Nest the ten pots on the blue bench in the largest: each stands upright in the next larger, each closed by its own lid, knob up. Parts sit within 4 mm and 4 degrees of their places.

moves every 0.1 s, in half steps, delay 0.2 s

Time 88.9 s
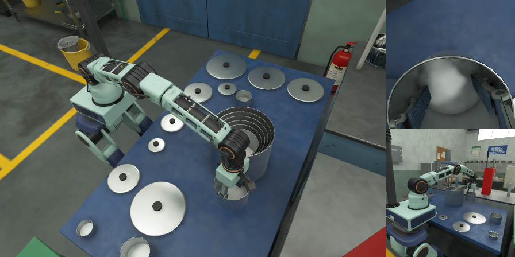C550 R513711351500600500434500425073e446629406

R503396512
R505402520500498500500
R508412534500494500500
R517438562500488500500
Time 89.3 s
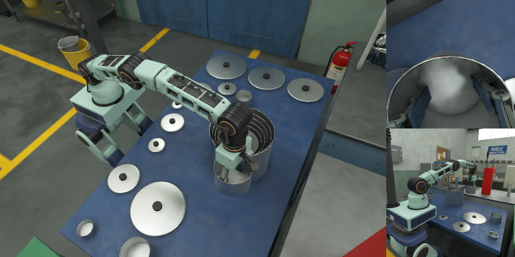C550 R514689353500600500435500424073e446622409

R524464585500486500500
R526484598501484502500
R526490601500482500500
R527492602500482500500
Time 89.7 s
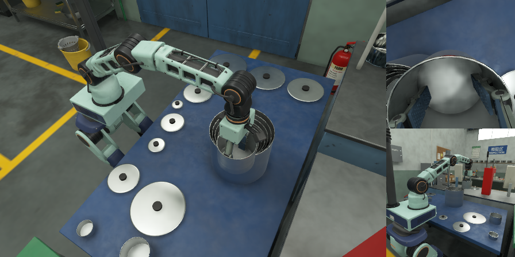C550 R518680370500600500443500418073e445610418

R526494601502482499500
R526502593502484499500
R523508584500486500500
R515518558500490500500
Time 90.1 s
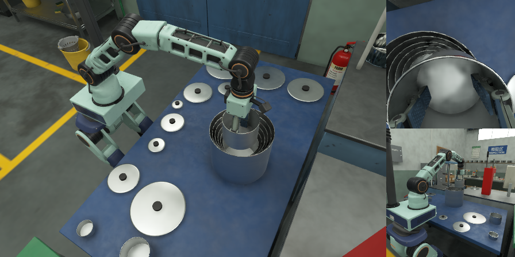C550 R524679392501600500455500411073e444602428

R509526532
R503518510502498499500
R501504502
hold
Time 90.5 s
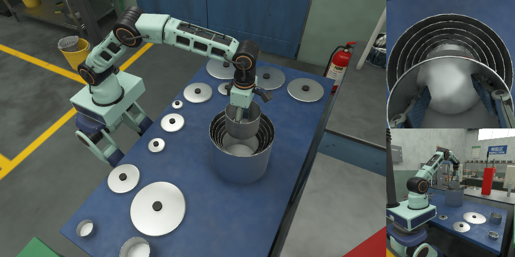C550 R527684400501600500459500409073e445601431

hold
hold
R500524500
R500550500e505512488
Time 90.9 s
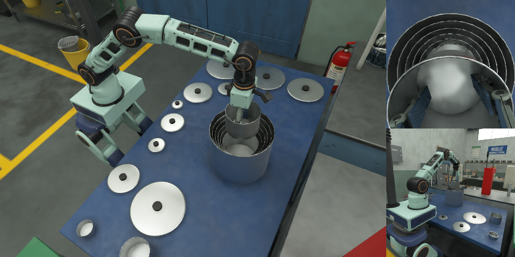C550 R526684400501600500459500409073e444601431

R499568498499500503500
R499572498
R500576500
R500576500
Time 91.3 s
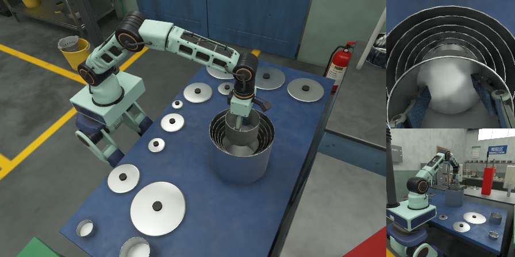C550 R526697400500600500459500409073e447604429

R500576500
R498576501
R500576500
R500574500
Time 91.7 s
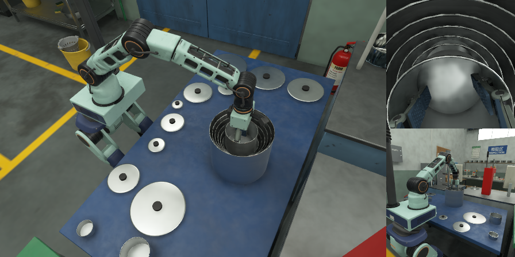C550 R526715400500600500459500409073e450610427

R500570500
R500562500
R500544500
R500526500
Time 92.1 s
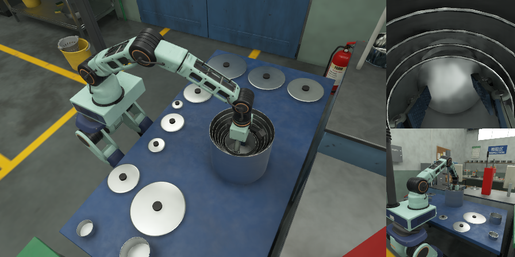C550 R526730400500600500459500409073e454617425

R500510500
hold
hold
R500504500500500500490
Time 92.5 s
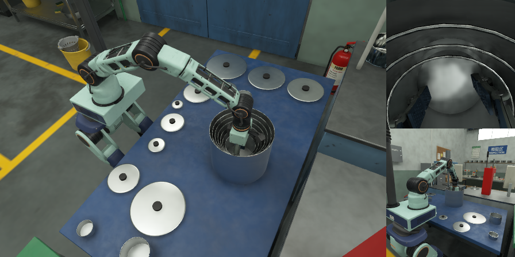C550 R526733400500600500459500409074e455619425

R500504500499500498490
R500502500499500498490
R498498501500500500494
hold
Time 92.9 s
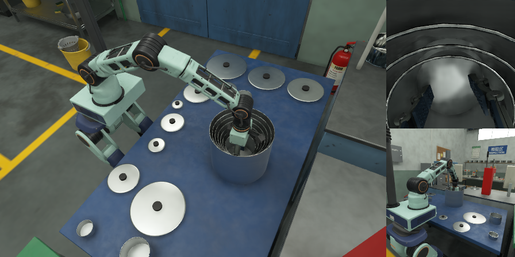C550 R526734400500600500459500409063e455619424

R500500500
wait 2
R500476500
R500448500
R500418500
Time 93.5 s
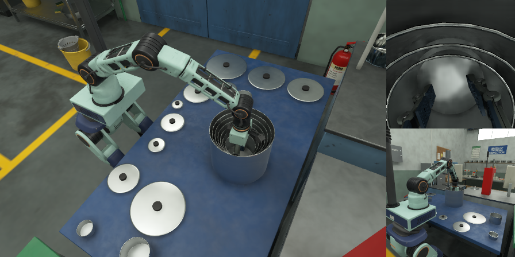C550 R526733400500600500459500409058e454618425

R500404500
R500396500
R498396501
R498396501
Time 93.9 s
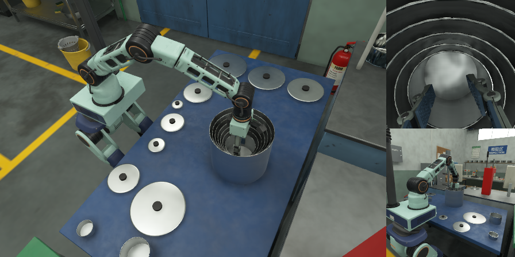C550 R526715400500600500459500409058e449609427

R499396498
R494402494500502500500
R485410486500504500475
R463440464501510502500
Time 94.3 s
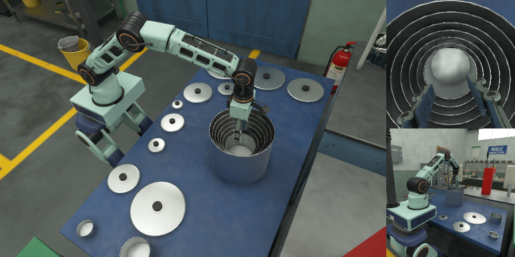C550 R526692400501600500459500409058e445602430

R443474441501516502500
R430498427501518502500
R425504426500518500500e455478473
R425508426500520500500
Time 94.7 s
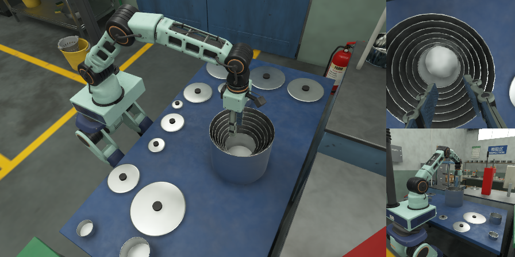C550 R519681393500600500453500412041e439597429

R425508426500520500500
R428512426498518501500
R428518426499518503500
R428526426501520502500
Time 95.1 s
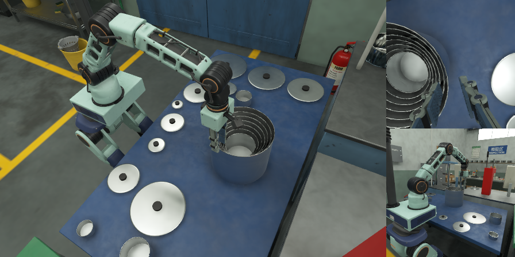C550 R502682377501600500440501420033e430593423

R429532428500520500500
R430536430500518500500
R431536432500518500500
R430536430498518501500
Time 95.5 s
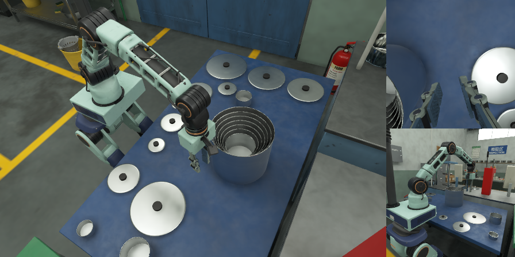C550 R485688359500600500428500430033e423594416

R430536430498518501500
R430536430500518500500
R430536430500518500500
R431536432498518501500
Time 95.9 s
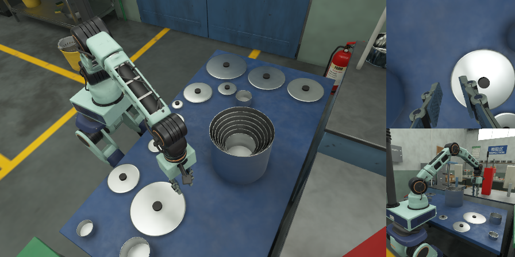C550 R469697343500600500419500441033e419598408

R430536430498518501500
R430536430500518500500
R430536430499518498500
R430536430497518499500
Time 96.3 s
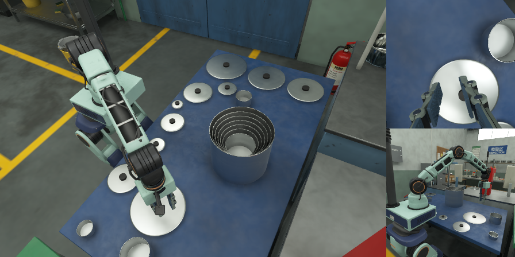C550 R454704328500600500412500453033e415605399

R431534432498518501500
R434534434498518501500
R439532438498516501500
R452524454500512500500
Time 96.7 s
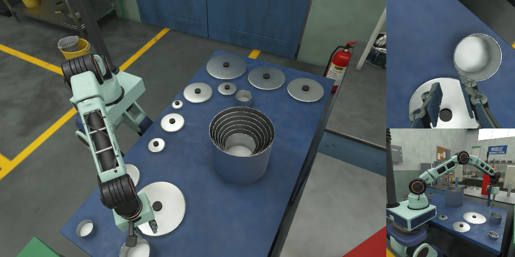C550 R439712313500600500406500465033e410616390

R469516470499508498500
R487508485
hold
hold
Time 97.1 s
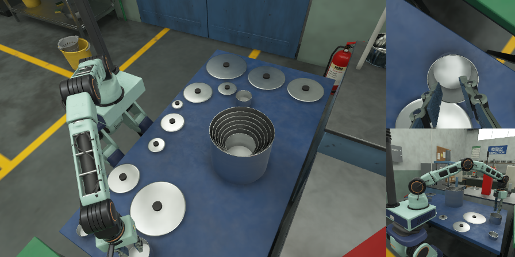C550 R430717304501600501404501473033e407623385

hold
R500520507
R500542512499500503500
R501562509
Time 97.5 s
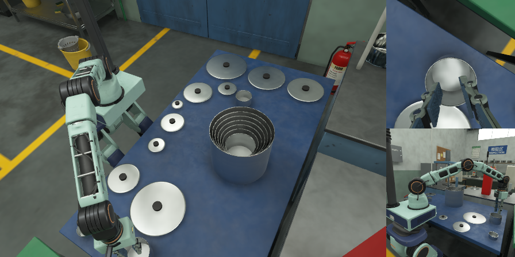C550 R430717304501600500404501473033e407623385

R501572502500500500500
R500566500
R500554500
R500538500
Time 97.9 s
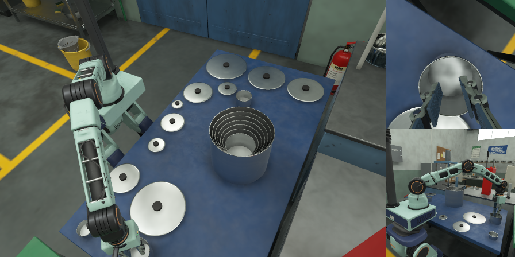C550 R430729305500600500404500473033e409627384

R500524500500500500521
R500510500
hold
R500500500
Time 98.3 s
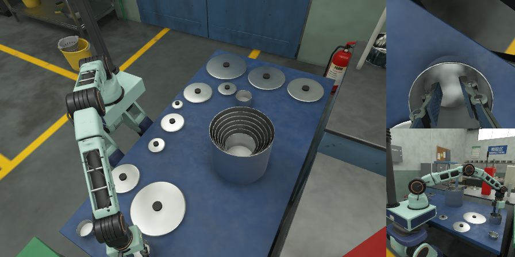C550 R430738305500600500404500473033e409632382

hold
hold
hold
hold
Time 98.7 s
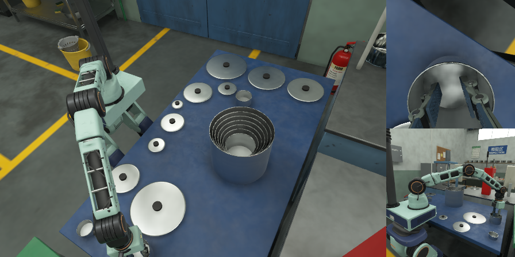C550 R430739305500600500404500473045e409632382

hold
hold
R500484500500500500505
R500470500
R499466498
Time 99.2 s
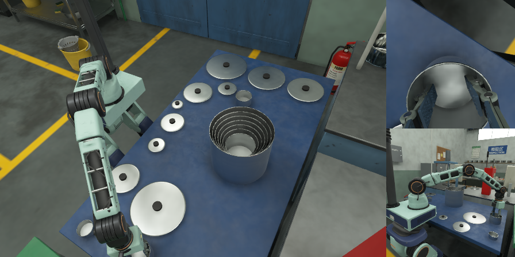C550 R430738305500600500404500473053e409631382

R500474500
R500486500
hold
R500500500
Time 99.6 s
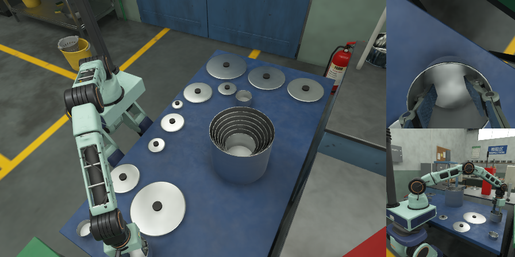C550 R430732305500600500404500473054e409628383

hold
R502496503
R515486514500496500500
R533472529500492500500e508462521
R551458549500488500500e511444531
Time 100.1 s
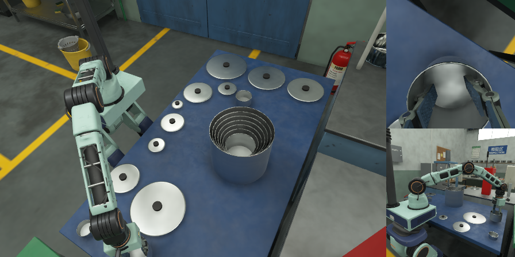C550 R430732306500600500404500473054e409628383

R563450561500484500500
R567446565500482500500
R567446565500482500500
R567446565500482500500
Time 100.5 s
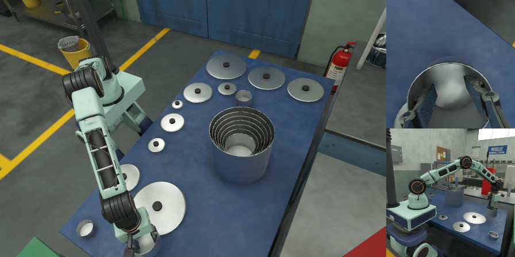C550 R442723317500600500407500463054e413613392

R567446565500484500500
R567446565502484499500
R567446565503482501500
R566446566503482501500
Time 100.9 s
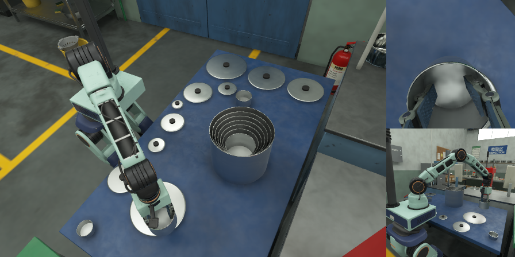C550 R454713329500600499412499453054e416605400

R567446565500484500500
R566446566500484500500
R567446565502482499500
R567446565502482499500
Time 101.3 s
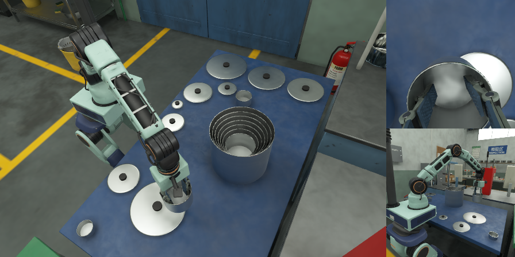C550 R469701344500600499419499442054e420597409

R567446565500482500500
R568448567500484500500
R569452568502484499500
R570462570502482499500
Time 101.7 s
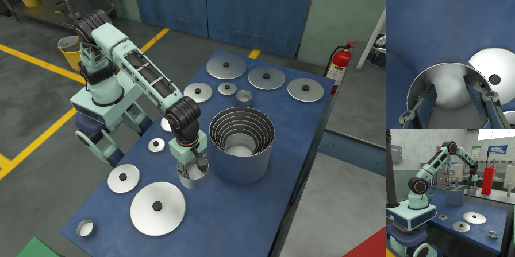C550 R486688360500600499429499430054e425592419

R573472571500480500500
R575484574500480500500
R576490576502480499500
R577494573502480499500
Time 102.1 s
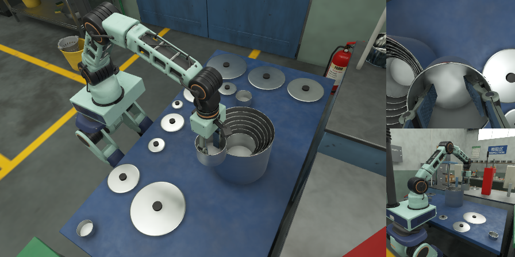C550 R501680375500600499439499421054e431593425

R577494573500480500500
R573500571499482498500
R566508566499484498500
R544520544500488500500
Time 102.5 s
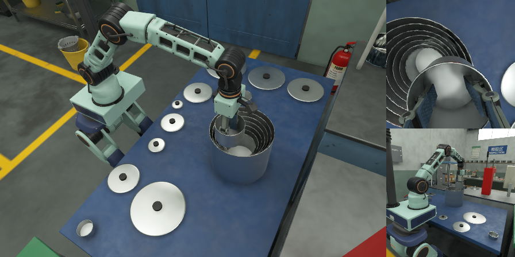C550 R516679390500600500450500413054e438596428

R525526523502492499500
R509518508
hold
hold
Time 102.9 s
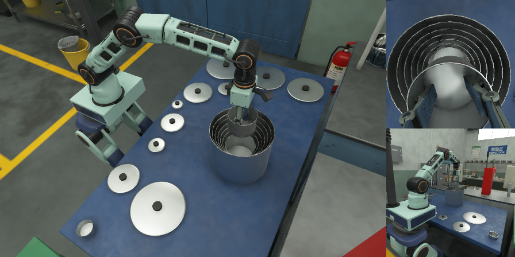C550 R527683400500600499459500409054e445601431

hold
hold
hold
R499524498
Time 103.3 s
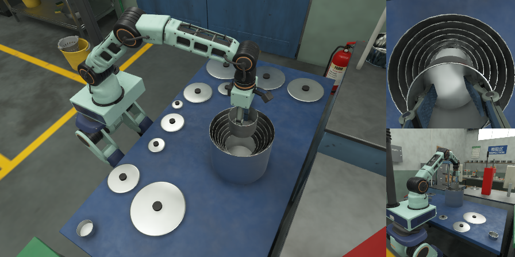C550 R527683400501600500459500409054e445601431

R499550498
R499568498
R498570501e506514487
R498574501497500499500e508518486
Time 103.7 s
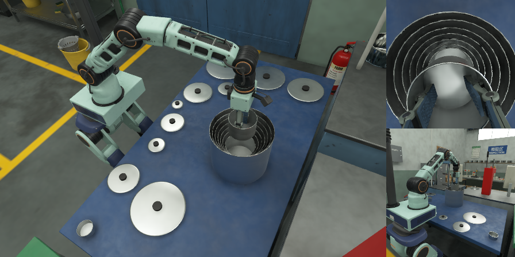C550 R527691400501600500459500409054e446603430

R499574498e511520491
R499574498
R498574501
R498574501
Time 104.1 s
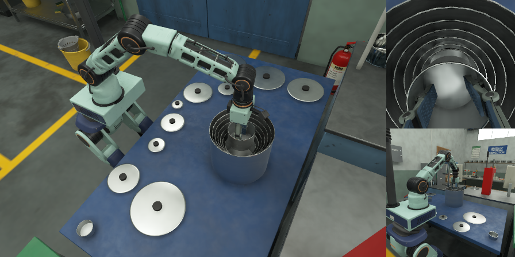C550 R526707400501600499459499409054e448608427

R500574500
R500570500
R500560500
R498542501
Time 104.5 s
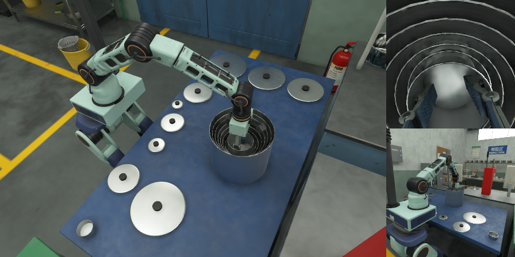C550 R526722400501600499459499409054e451612426

R500526500
R500510500
hold
hold
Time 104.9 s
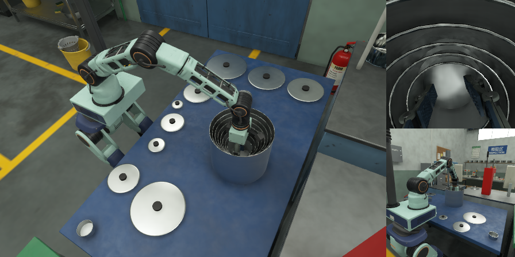C550 R526732400501600499459500409054e454617425

R500506500500500500490
R500506500500500500490
R500506500500500500490
R500502500500500500489
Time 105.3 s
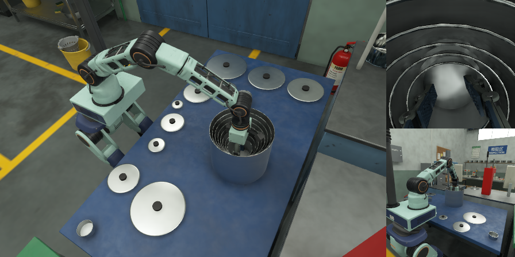C550 R526732400501600499459500409048e454617425

hold
hold
hold
hold
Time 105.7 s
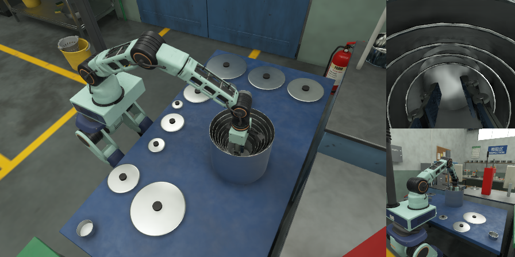C550 R526733400501600499459500409037e454618424

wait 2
R500474500
R500444500
R500416500
R500402500
R500392500
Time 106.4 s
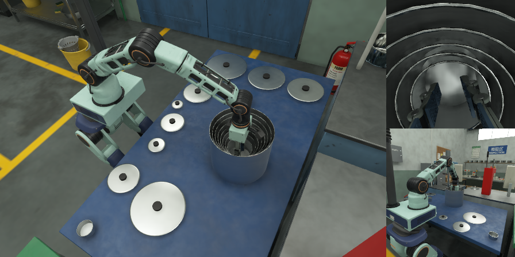C550 R526727400501600499459500409037e452614425

R498394501
R501394502
R502394503501500502480
R503404517501498502500
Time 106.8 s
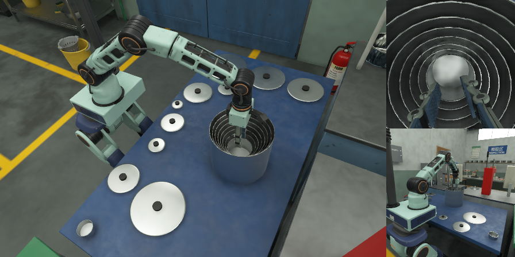C550 R526701400502600499459500409037e446603429

R507420535500494500500
R512454569500486500500
R518486596501482502500
R521504608499480503500
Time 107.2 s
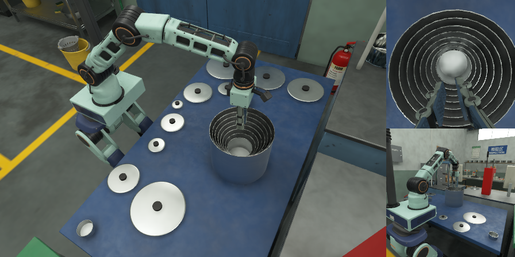C550 R527682406502600499462500407017e443598434

R520508606501480502500
R520512606501480502500
R520518604500482500500
R518534600500482500500
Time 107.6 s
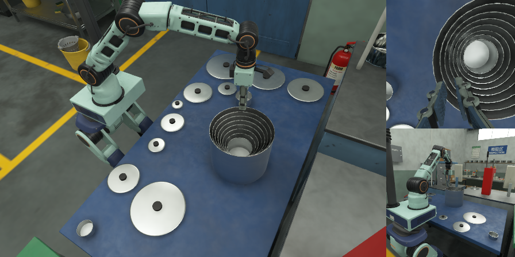C550 R531682426501600499475500403017e445597441

R514550593501482502500e522516522
R515562586503484501500
R517568582502484499500
R516568583500484500500
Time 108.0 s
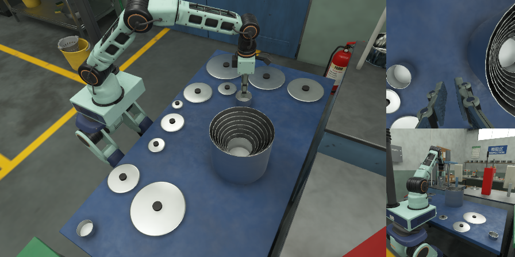C550 R535689448500600499489499401017e450599448

R516568583500484500500
R515568582502486499500
R515570582502486499500
R515566579500484500500
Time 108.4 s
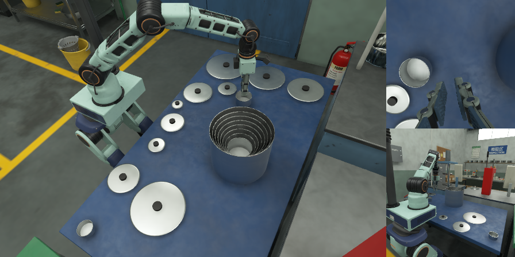C550 R539706468500600500502500400017e458608456

R513560571500486500500
R509546555502490499500
R507530535501494497500
R504514519
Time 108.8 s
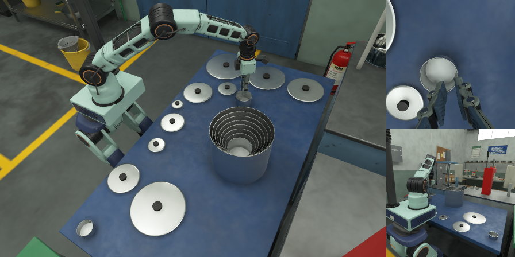C550 R541720484499600500512500401017e465617463

R501504506500498500500
hold
hold
R500524496502500499500
